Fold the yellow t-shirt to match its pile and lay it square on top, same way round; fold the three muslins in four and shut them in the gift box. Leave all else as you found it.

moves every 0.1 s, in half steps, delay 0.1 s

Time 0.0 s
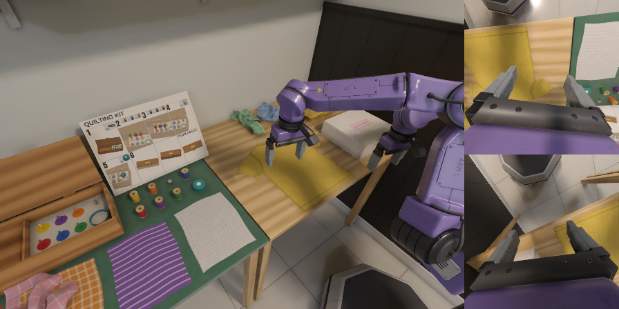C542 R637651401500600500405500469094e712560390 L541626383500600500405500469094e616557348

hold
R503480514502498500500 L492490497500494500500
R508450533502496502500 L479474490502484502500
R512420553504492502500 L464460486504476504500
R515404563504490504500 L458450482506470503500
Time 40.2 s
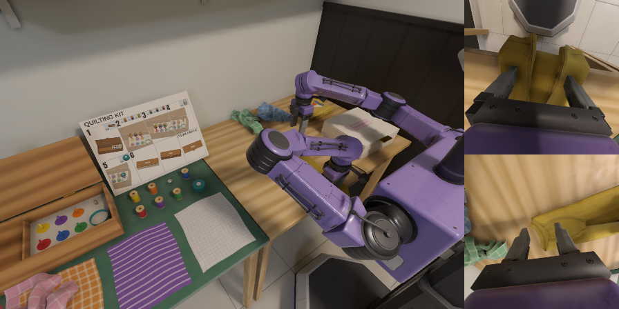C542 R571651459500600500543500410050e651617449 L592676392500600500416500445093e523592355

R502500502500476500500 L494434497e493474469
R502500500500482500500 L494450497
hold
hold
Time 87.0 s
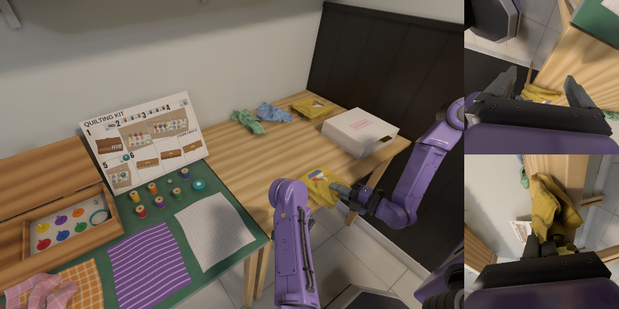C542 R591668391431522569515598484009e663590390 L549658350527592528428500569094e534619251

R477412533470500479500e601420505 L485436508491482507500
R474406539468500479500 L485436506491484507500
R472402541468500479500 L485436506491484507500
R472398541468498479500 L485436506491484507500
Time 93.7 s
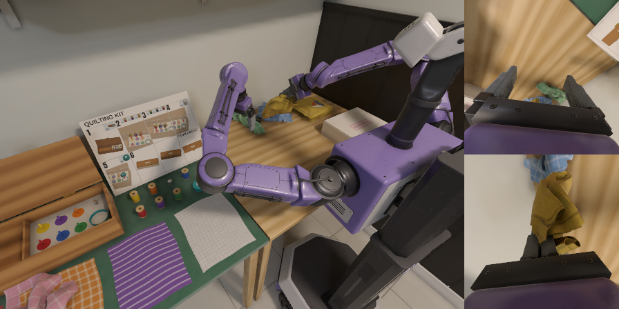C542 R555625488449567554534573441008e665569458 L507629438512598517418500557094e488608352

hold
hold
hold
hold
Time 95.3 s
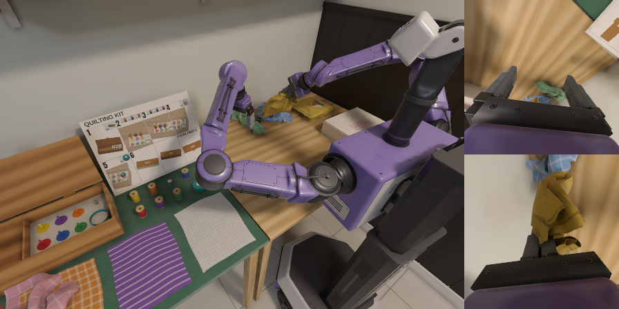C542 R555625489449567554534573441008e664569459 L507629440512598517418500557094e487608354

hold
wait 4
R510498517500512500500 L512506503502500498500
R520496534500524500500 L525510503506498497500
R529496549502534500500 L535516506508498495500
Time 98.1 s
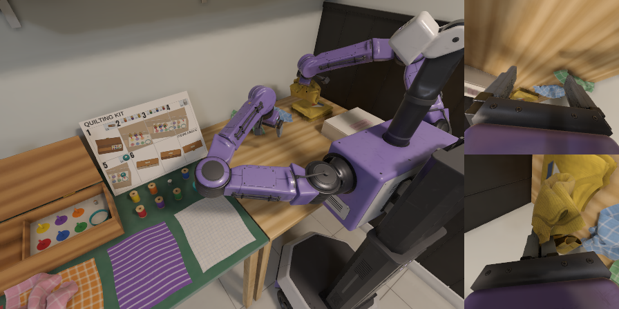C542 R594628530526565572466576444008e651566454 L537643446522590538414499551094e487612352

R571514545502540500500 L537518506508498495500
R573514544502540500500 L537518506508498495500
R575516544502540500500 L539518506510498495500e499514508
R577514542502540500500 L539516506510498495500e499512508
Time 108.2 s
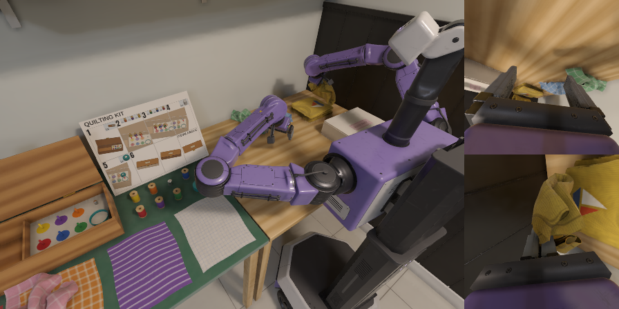C542 R623638548553563556447577464008e650575462 L549649448526585546412500548094e486615355

R474530483507500491500
R457528472507500489500
R448532465507500489500
R446534464507500489500
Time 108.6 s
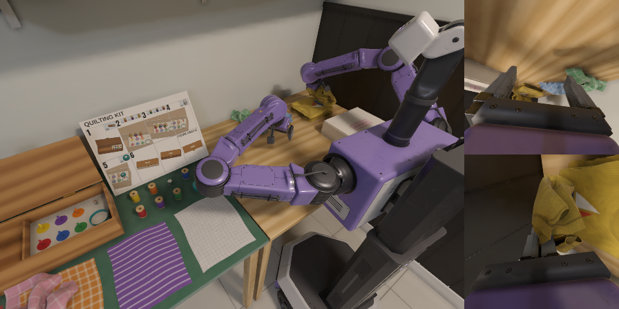C542 R619643546556559558451580467008e646577462 L549649448526585546412500548094e486615355

R448540465507500489500e445528492
R452544469507500489500
R457548472507500489500
R463548476507500489500
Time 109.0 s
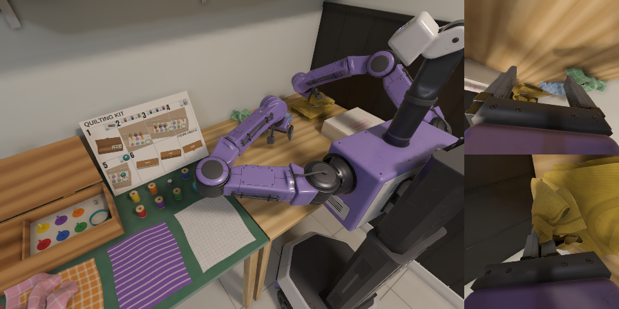C542 R611650540560553560456584469008e637580461 L549649448526585546412500548094e486615355

R474536483
hold
hold
R500502498
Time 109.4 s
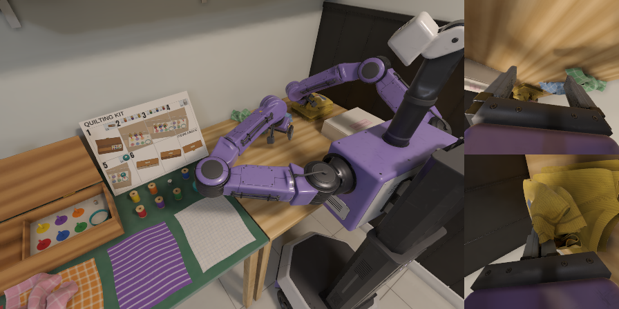C542 R607655538562549561459587472008e630585460 L549649448526585546412500548094e486615355

hold
hold
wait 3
R511484507491500513500
R522468514485500526500
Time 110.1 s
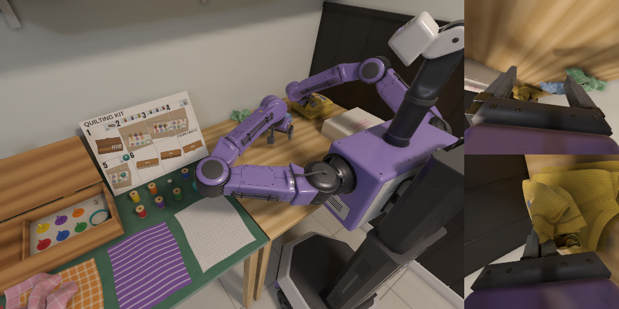C542 R607655538561550561458586471008e631585460 L549649448526585546412500548094e486615355

R532454521478500539500
R539450524474500543500e609454523
R543452528475500545500e615466526
R545456529473500545500
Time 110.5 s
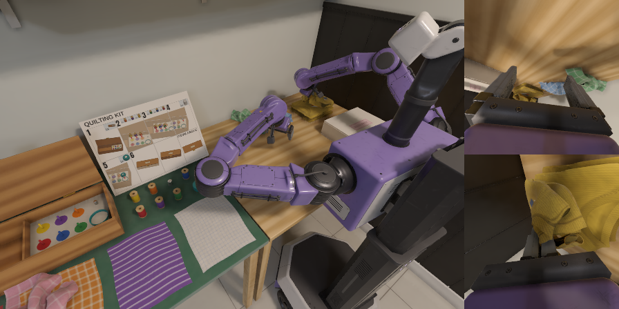C542 R612649541550567555444573462008e641579462 L549649448526585546412500548094e486615355

R548462531475500545500
R548466531475500545500
R545472529475500545500
R541478528472500543504
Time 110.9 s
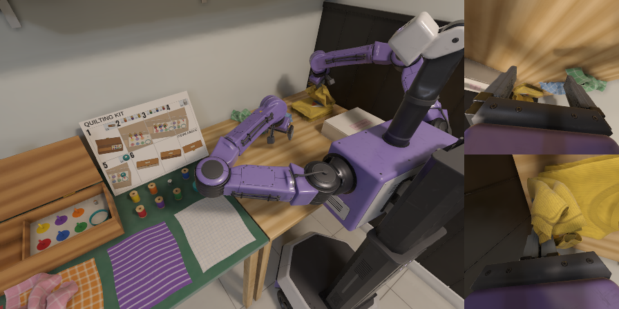C542 R619643545532584544429552453008e659576466 L549649448526585546412500548094e486615355

R537484524474500541500
R532488521474500541500
R524490516478500539500
R517494510480500534500
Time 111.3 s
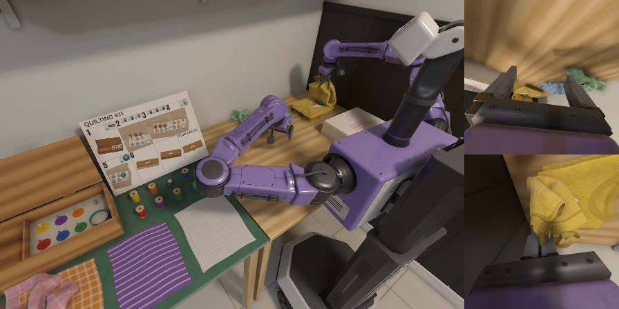C542 R624640549512594531420527447008e671579469 L549649448526585546412500548094e486615355

R509496505486500524500
R504498504491500513500
hold
R500498500
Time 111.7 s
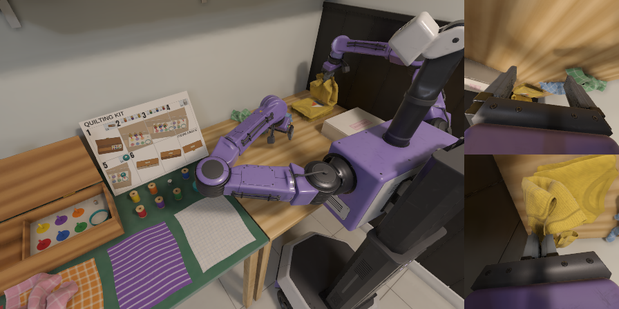C542 R626640550499597524417513446008e677582470 L549649448526585546412500548094e486615355

R500500498
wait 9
R498510498e505508506
R496518496
R487526491
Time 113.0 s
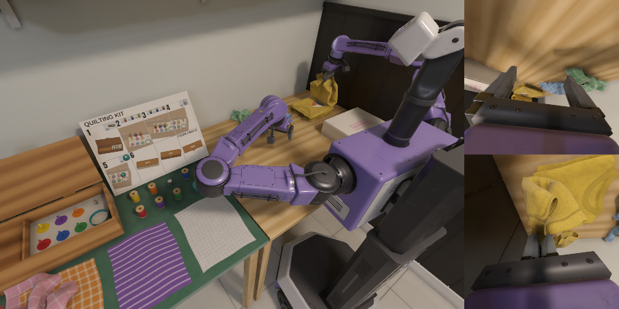C542 R626640550499597524417513446008e677582470 L549649448526585546412500548094e486615355

R476528484
R463530476
R457532470
R452536469
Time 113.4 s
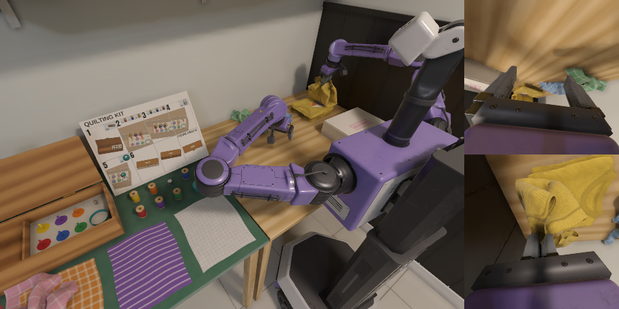C542 R623644548499597524417513446008e677583471 L549649448526585546412500548094e486615355

R452542467
R452548467
R452552469
R455556471500500500500e477510509
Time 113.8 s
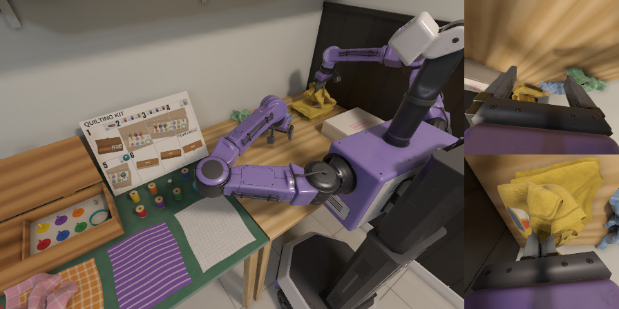C542 R616650543500597524417513446008e674582471 L549649448526585546412500548094e486615355

R459556474502500498500
R465556476504500496500
R470550479505500493500
R480536486
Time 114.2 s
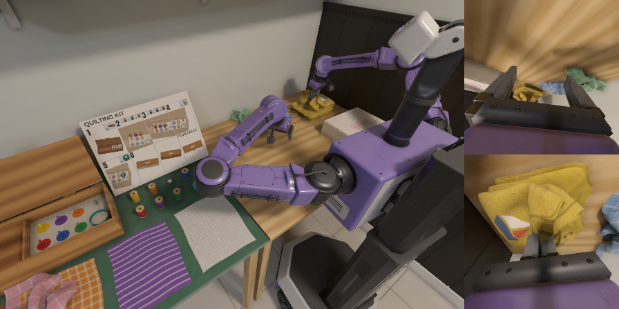C542 R609659539501597525417514446008e669583472 L549649448526585546412500548094e486615355

hold
hold
R500504498
hold
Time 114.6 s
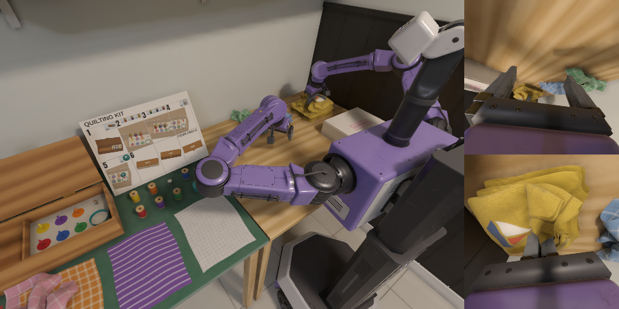C542 R607663537503596527418518446008e666584472 L549649448526585546412500548094e486615355

hold
hold
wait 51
R498508498503500494500
R494514497506500485500
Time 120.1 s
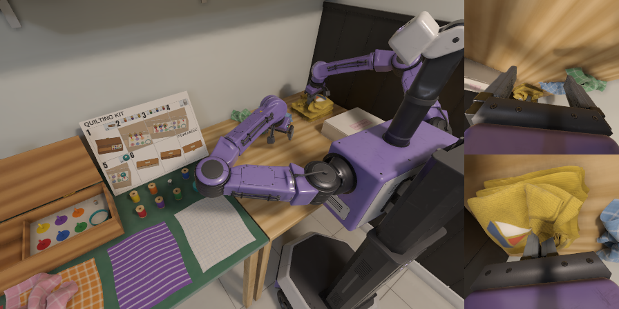C542 R607664537503596527418518446008e666584472 L549649448526585546412500548094e486615355

R491516495513500474500
R491514495520500466500
R489512493524500461500e417494479
R491510493526500457500e413500477
